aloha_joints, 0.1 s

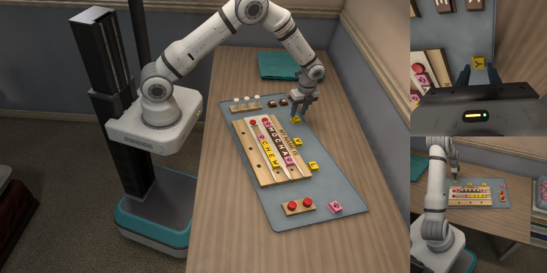R joints -29 45 92 1 43 -97, 576 286 55, -1 0 -100, 81 58 0, 39. Torso joints 479. Base. Camera 512 -708 826, -25 66 -71, 93 36 1
[-0.504, 0.792, 1.601, 0.009, 0.754, -1.693, 0.35, 0.479, 0.000, 0.000, 0.000]

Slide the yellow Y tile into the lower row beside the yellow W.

[-0.505, 0.812, 1.603, 0.002, 0.726, -1.687, 0.35, 0.479, 0.000, 0.000, 0.000]
